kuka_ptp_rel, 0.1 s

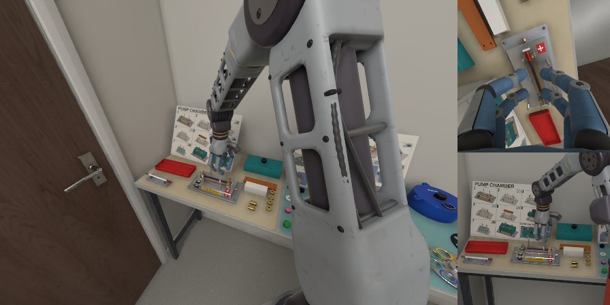R joints -3 24 108 0 48 -120, 798 28 128, 0 0 -100, -55 84 0, 19, tips 18 -18 146, 18 17 147, -18 19 146, -18 -17 147. Torso joints 410. Base. Head -18 33. Camera 297 162 541, 80 -26 -54, -31 -95 0

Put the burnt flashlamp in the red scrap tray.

PTP_REL {A1 -0.41, A2 1.14, A3 -0.97, A4 0.12, A5 -0.16, A6 -3.55}
GRIP(20.8)
